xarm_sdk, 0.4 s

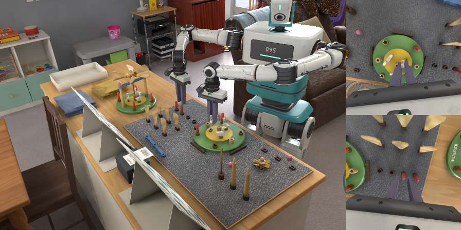R 327 -405 101, 0 0 -100, -26 -97 0, 29. L 410 -140 114, 0 0 -100, 6 -100 0, 12. Base. Camera 1406 550 889, -62 -59 -52, -66 75 -7
right.set_servo_cartesian([327.1, -405.1, 100.9, -179.8, 0.0, -15.2])
right.set_gripper_position(196)
left.set_servo_cartesian([410.0, -139.5, 114.4, -179.7, 0.1, 3.4])
left.set_gripper_position(78)
base.move(0.0, 0.0, 0.0)

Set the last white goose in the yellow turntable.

right.set_servo_cartesian([327.0, -405.0, 100.8, -179.8, 0.0, -15.2])
left.set_servo_cartesian([410.3, -153.4, 91.6, -179.8, -0.1, 14.2])
left.set_gripper_position(0)
